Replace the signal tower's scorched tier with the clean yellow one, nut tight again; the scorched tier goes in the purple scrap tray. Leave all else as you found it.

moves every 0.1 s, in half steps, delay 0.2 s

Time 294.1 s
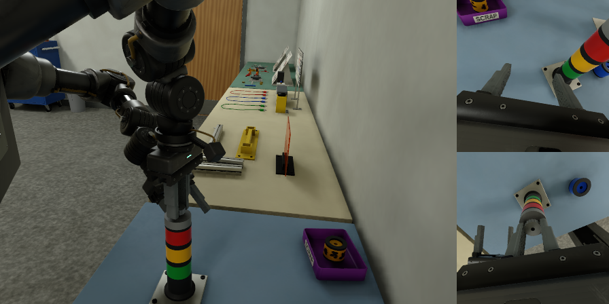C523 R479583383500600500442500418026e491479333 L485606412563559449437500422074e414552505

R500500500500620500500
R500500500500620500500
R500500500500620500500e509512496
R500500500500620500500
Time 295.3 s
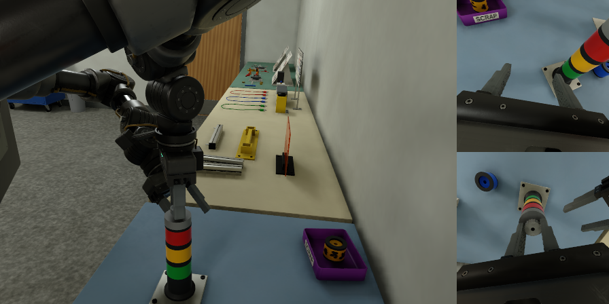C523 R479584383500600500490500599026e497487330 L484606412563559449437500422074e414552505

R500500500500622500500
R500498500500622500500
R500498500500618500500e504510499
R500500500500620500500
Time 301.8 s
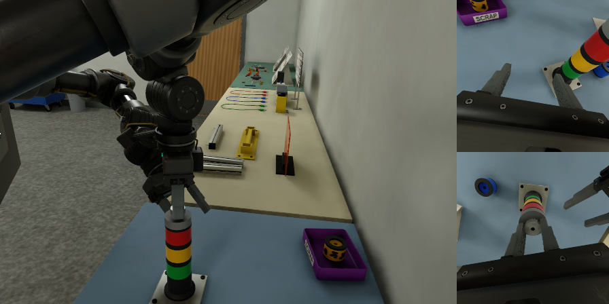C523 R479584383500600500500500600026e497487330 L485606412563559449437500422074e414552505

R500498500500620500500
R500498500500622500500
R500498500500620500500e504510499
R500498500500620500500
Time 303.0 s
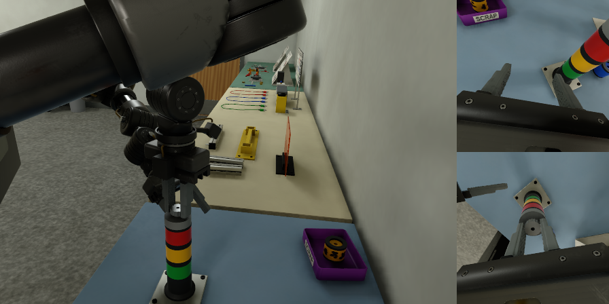C523 R479584383500600500584500445026e501495330 L485606412563559449437500422074e414552505

hold
R500498500500496500510
R500498500500488500500
R500498500500454500500
R500498500500416500500e494486501
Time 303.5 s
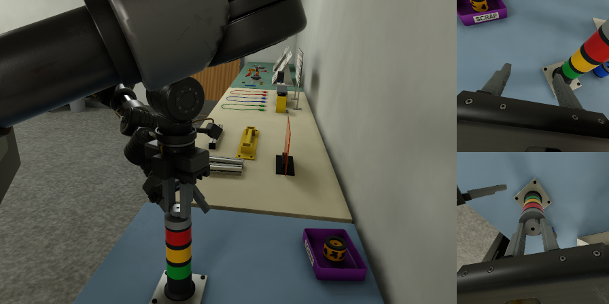C523 R479584383500600500584500446026e501495330 L485606412563559449437500422074e414552505

R498500498500390500500
R498500498500384500500
R500500500500384500500e493484503
R500500500500386500500
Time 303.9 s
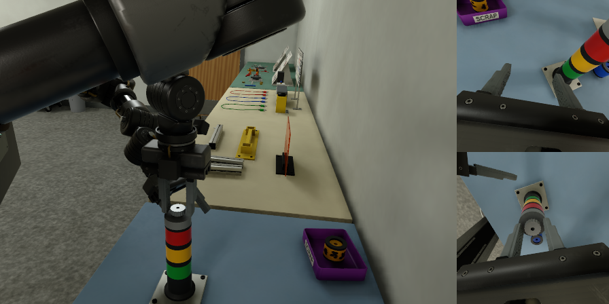C523 R479583383500600500600500499036e500492330 L485606412563559449437500422074e414552505

R500500500500386500500
R500500500500386500500
R500500500500386500500e489484504
R500500498500384500500
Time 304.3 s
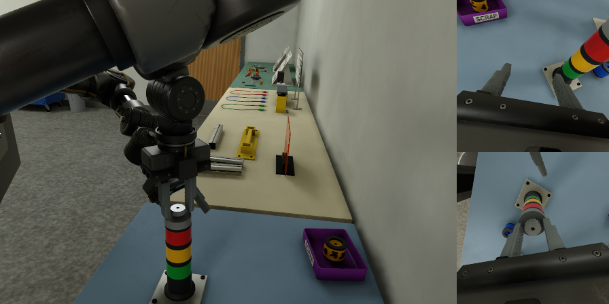C523 R479584383500600500573500569036e499490330 L485606412563559449437500422074e414552505

R500498498500384498500
R500498500500386498500
R500500500500384500500e491484504
R500500500500384500500
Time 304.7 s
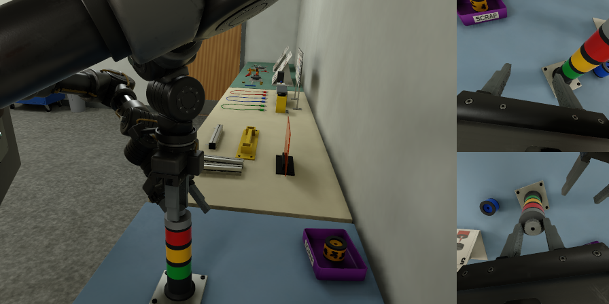C523 R479583383500600500503500600036e497487330 L484606412563559449437500422074e414552505

R500500500500384500500
R498500500500386500500
R500500500500386500500e489484504
R500498500500386500500
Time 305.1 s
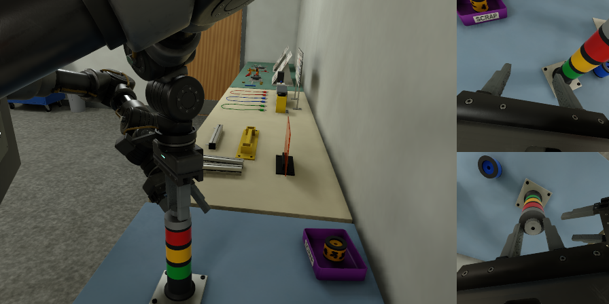C523 R479584383500600500432500573036e495484331 L485606412563559449437500422074e414552505

R500498500500386500500
R500500500500384500500
R500500500500386500500e491486502
R500500500500384500500
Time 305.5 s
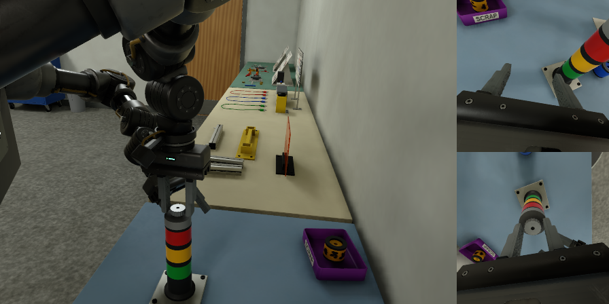C523 R479583383500600500400500505036e493482332 L484606412563559449437500422074e414552505

R500498498500384500500
R498500500500384500500e489484504
R500500500500386500500
R500500500500386500500
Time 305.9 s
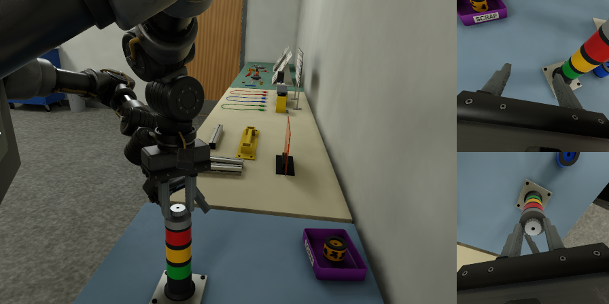C523 R479583383500600500425500433036e492479332 L484606412563559449437500422074e414552505

R500500500500386502500
R500500498500390500464e487486505
R500500500500430500500
R500498500500480500500
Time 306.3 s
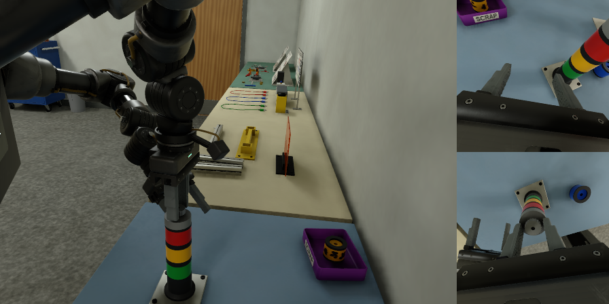C523 R479584383500600500493500400036e489476333 L485606412563559449437500422074e414552505

R500498500500542500500
R500498500500588500500
R500498500500614500500
R500498500500620500500e509512496
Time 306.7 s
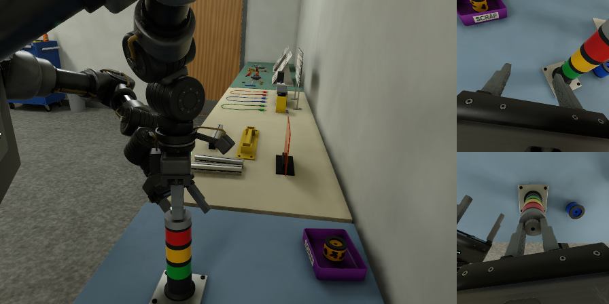C523 R479584383500600500496500400027e490477333 L485606412563559449437500422074e414552505

R500498500500622500500
R500498500500620500500
R500498500500620500500
R500498500500620500500e509510498
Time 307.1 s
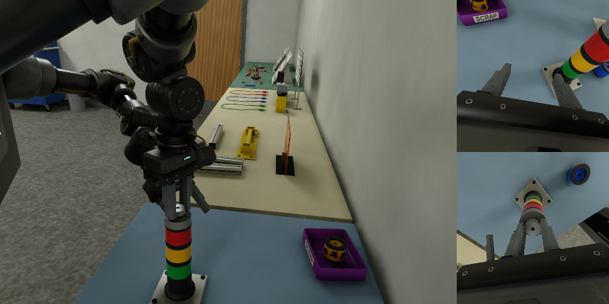C523 R479584383500600500426500433027e492480332 L484606412563559449437500422074e414552505

R500498500500620500500
R500498500500620500500
R500498500500622500500e509512496
R500498500500622500500
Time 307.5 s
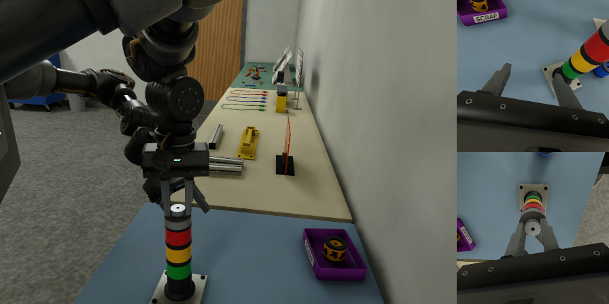C523 R479584383500600500400500507027e494482332 L484606412563559449437500422074e414552505

R500498500500620500500
R500498500500620500500
R500498500500620500500e507510497
R500498500500620500500
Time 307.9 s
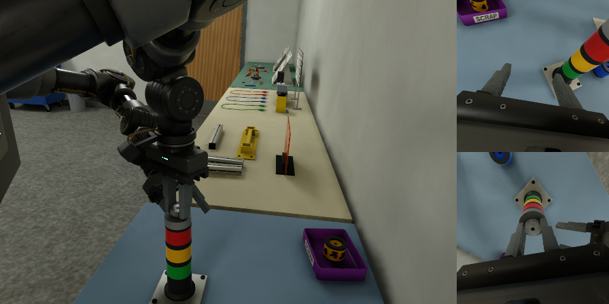C523 R479584383500600500437500577027e496485331 L485606412563559449437500422074e414552505

R500498500500620500500
R500498500500620500500
R500498500500620500500e505510497
R500498500500620500500
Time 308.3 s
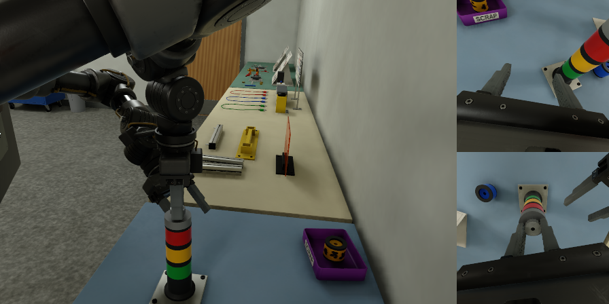C523 R479584383500600500512500599027e498488331 L485606412563559449437500422074e414552505

R500498500500622500500
R500498500500622500500
R500498500500620500500e507510497
R500498500500622500500
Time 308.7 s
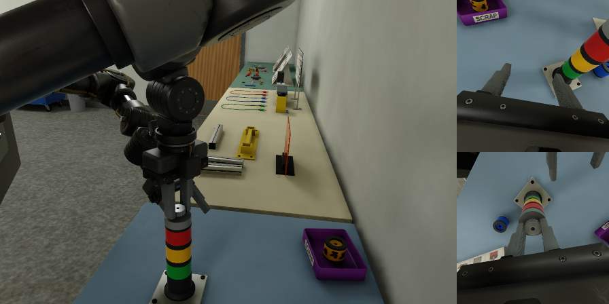C523 R479584383500600500580500560027e499491330 L485606412563559449437500422074e414552505

R500498500500622500500
R500500500500616500500
R500500500500578500500e502506500
R500500498500534500500
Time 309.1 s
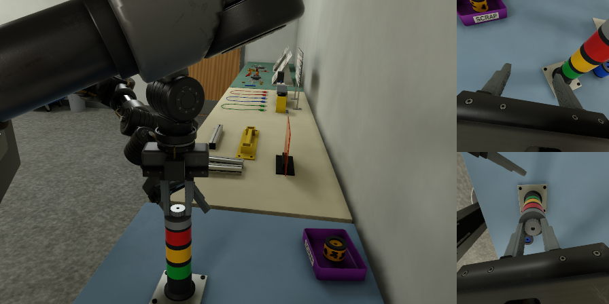C523 R479584383500600500599500484028e501494330 L484606412563559449437500422074e414552505

hold
hold
hold
hold
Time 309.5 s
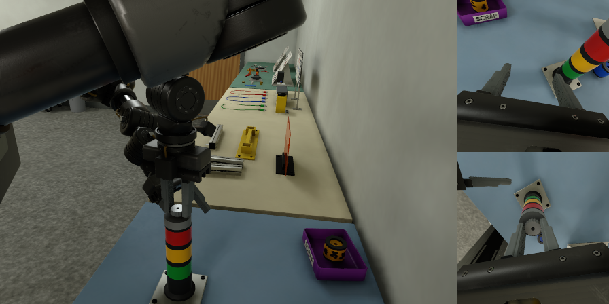C523 R479584383500600500592500462027e501494329 L484606412563559449437500422074e414552505

hold
R500502498
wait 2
R500502498500522500500
R500502498500538500500
R500502498500534500500
hold
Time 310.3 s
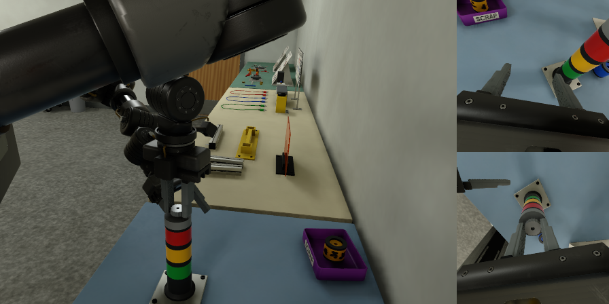C523 R479584383500600500587500452027e501494329 L484606412563559449437500422074e414552505

hold
hold
R502502500500502500529
hold
hold
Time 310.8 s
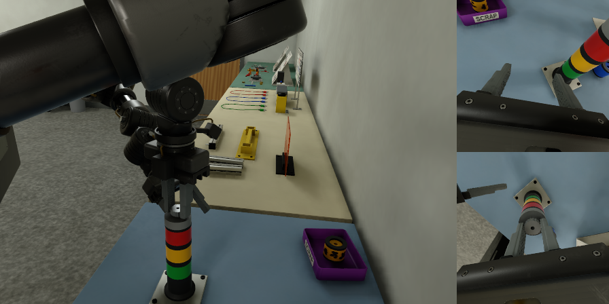C523 R479584383500600500584500446027e501495329 L484606412563559449437500422074e414552505

R500500500
hold
hold
R498486500e492482498
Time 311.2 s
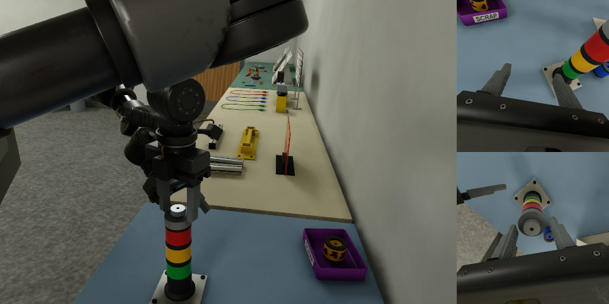C523 R479584383500600500584500445056e501495329 L485606412563559449437500422074e414552505

R500466500e481452494
R506446491500496500529e478436481
R516434475501490496500
R529440455504480493500
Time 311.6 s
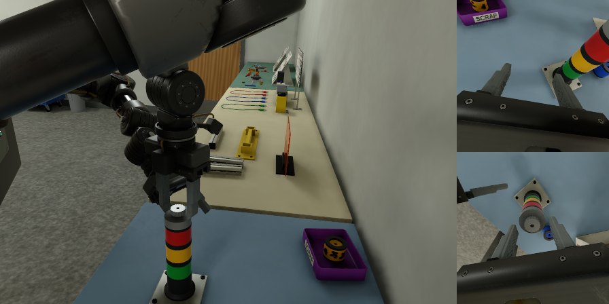C523 R479578383500600500584500446057e498487328 L485606412563559449437500422074e414552505

R545454436506472491500
R554470424507468489500
R555476422505466489500
R546478433505470489500
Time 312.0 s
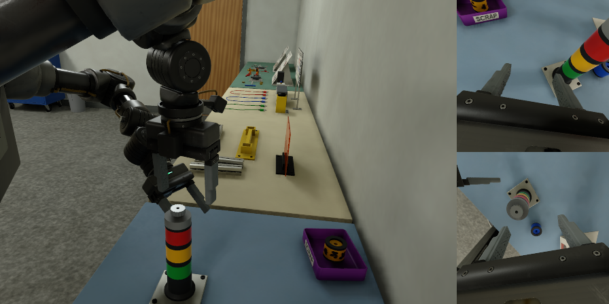C523 R487569372505600504592497461085e498481312 L484606412563559449437500422074e414552505

R536482449504476491500e494490427
R522488466501484494500
hold
R503498497
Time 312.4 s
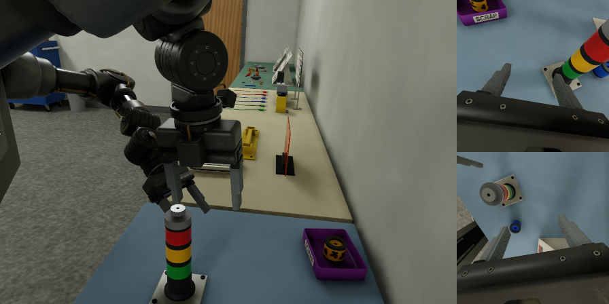C523 R494565361511599508597492477085e498479297 L484606412563559449437500422074e414552505

hold
hold
hold
hold
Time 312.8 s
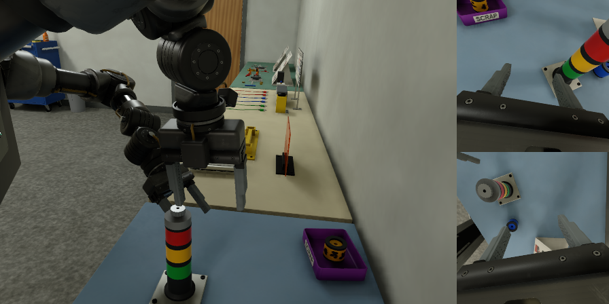C523 R495565360511599508597491478085e498479297 L485606412563559449437500422074e414552505

hold
hold
hold
hold
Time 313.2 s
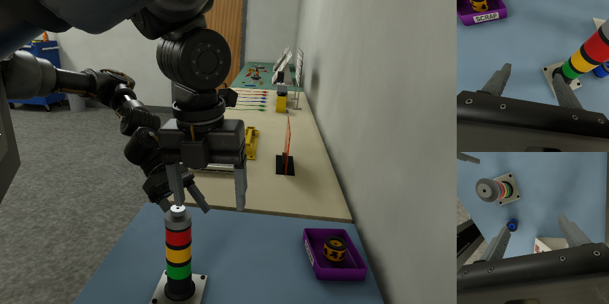C523 R495565360511599508597491478085e498479297 L485606412563559449437500422074e414552505

hold
hold
hold
hold
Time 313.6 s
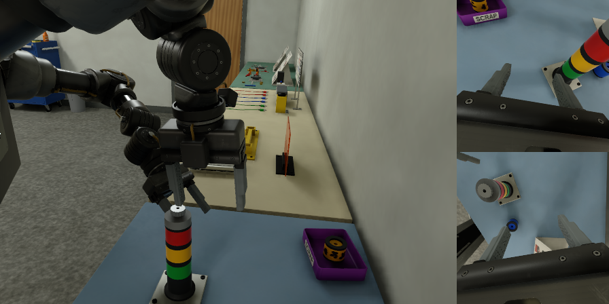C523 R495565360511599508597491478085e498479297 L485606412563559449437500422074e414552505

done
